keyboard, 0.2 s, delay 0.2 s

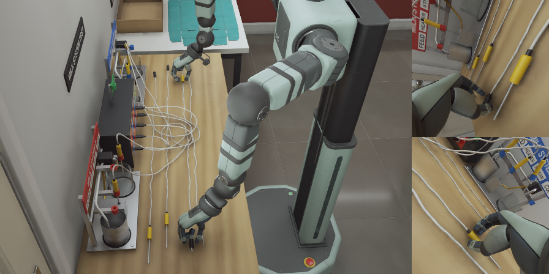R -89 1025 1454, 1 100 3, -100 1 -9, 20, tips 13 23 104, 20 56 105, 6 56 105, -9 34 56. L -34 1024 678, 1 94 -33, 100 1 7, 12, tips 13 -22 104, 12 -57 105, 5 -36 62, -8 -34 55. Base. Camera 1039, 1 68 73, 100 -1 0

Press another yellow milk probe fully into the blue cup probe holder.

R> f1 x1 thumb -1 -1 1 L> a1 x1
